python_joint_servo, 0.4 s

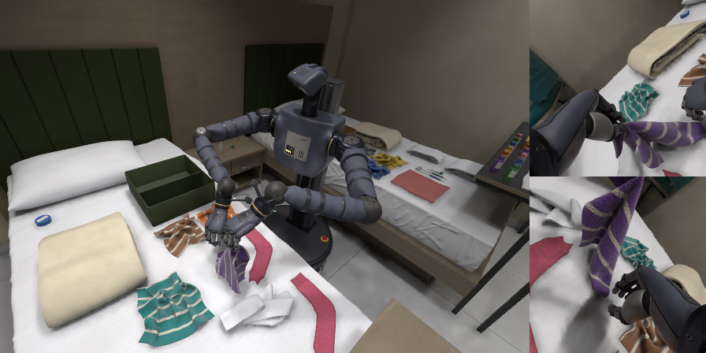R joints 82 29 -102 97 47 -54 63, 578 -40 642, 0 0 -100, 93 37 0, 21, tips 15 29 124, 21 64 125, 4 65 125, -13 65 122, -28 67 110. L joints 78 36 -71 92 56 -62 33, 658 102 802, 16 -6 -98, -90 41 -17, 0, tips 14 -37 125, 22 -50 126, 3 -48 126, -12 -47 121, -28 -49 109. Torso joints 465. Base. Camera 1055 478 1437, -68 -47 -56, -60 79 7
right.servo_j([1.430, 0.504, -1.776, 1.690, 0.827, -0.940, 1.105])
right.gripper.move(0.021)
right.move_thumb(0.015, 0.029, 0.124)
right.move_index(0.021, 0.064, 0.125)
right.move_middle(0.004, 0.065, 0.125)
right.move_ring(-0.013, 0.065, 0.122)
right.move_little(-0.028, 0.067, 0.110)
left.servo_j([1.359, 0.628, -1.233, 1.613, 0.979, -1.078, 0.573])
left.gripper.move(0.000)
left.move_thumb(0.014, -0.037, 0.125)
left.move_index(0.022, -0.050, 0.126)
left.move_middle(0.003, -0.048, 0.126)
left.move_ring(-0.012, -0.047, 0.121)
left.move_little(-0.028, -0.049, 0.109)
torso.move(0.465)
base.move(0.000, 0.000, 0.000)

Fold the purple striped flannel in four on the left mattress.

right.servo_j([1.400, 0.420, -1.790, 1.598, 0.795, -0.934, 1.151])
right.move_index(0.021, 0.064, 0.126)
right.move_middle(0.004, 0.065, 0.126)
left.servo_j([1.359, 0.629, -1.233, 1.613, 0.980, -1.077, 0.572])
left.move_thumb(0.021, -0.082, 0.100)
left.move_index(0.019, -0.025, 0.113)
left.move_middle(0.005, -0.035, 0.119)
